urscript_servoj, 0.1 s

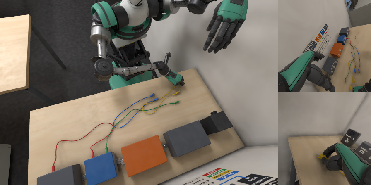R joints 95 31 -99 109 -155 44 -93, 542 90 758, 12 38 -92, 88 38 27, 5, tips 18 54 119, 22 74 128, 4 74 126, -9 33 68, -20 33 62. L joints 130 5 -46 45 81 -97 -6, 595 -11 1220, 4 -7 -100, -61 78 -8, 96, tips 15 12 123, 21 -106 124, 4 -106 125, -13 -107 122, -28 -104 102. Torso joints 127. Base. Camera 763 -431 1516, -34 28 -90, 54 84 6
servoj([1.6558, 0.5462, -1.7228, 1.9081, -2.7011, 0.7608, -1.6219]) # right
rq_move(241) # right
set_thumb([0.018, 0.054, 0.119]) # right
set_index([0.022, 0.074, 0.128]) # right
set_middle([0.004, 0.074, 0.126]) # right
set_ring([-0.009, 0.033, 0.068]) # right
set_little([-0.020, 0.033, 0.062]) # right
servoj([2.2754, 0.0879, -0.8099, 0.7936, 1.4138, -1.6971, -0.0961]) # left
rq_move(0) # left
set_thumb([0.015, 0.012, 0.123]) # left
set_index([0.021, -0.106, 0.124]) # left
set_middle([0.004, -0.106, 0.125]) # left
set_ring([-0.013, -0.107, 0.122]) # left
set_little([-0.028, -0.104, 0.102]) # left
set_torso([0.127])
set_base([0.000, 0.000, 0.0000])

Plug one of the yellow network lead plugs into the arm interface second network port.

servoj([1.6697, 0.5508, -1.7197, 1.9165, -2.6826, 0.7653, -1.6284]) # right
rq_move(255) # right
set_thumb([0.019, 0.061, 0.115]) # right
set_index([0.021, 0.064, 0.126]) # right
set_middle([0.004, 0.073, 0.126]) # right
set_ring([-0.010, 0.033, 0.067]) # right
set_little([-0.019, 0.034, 0.063]) # right
set_base([0.000, 0.000, -0.0003])
